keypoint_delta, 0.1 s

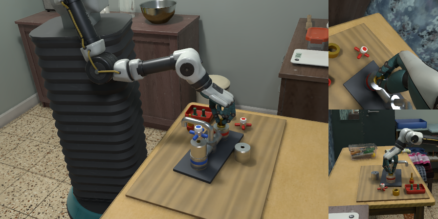R 151 593 943, -1 100 -1, 98 1 -21, 3, tips 14 37 125, 24 53 126, 6 57 125, -10 42 59, -21 40 53. Base. Camera 682, -3 50 87, 100 7 0

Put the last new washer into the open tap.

R500498500494499501507499499t500496500i500504500m500504500r500500500l500500501 B500500500
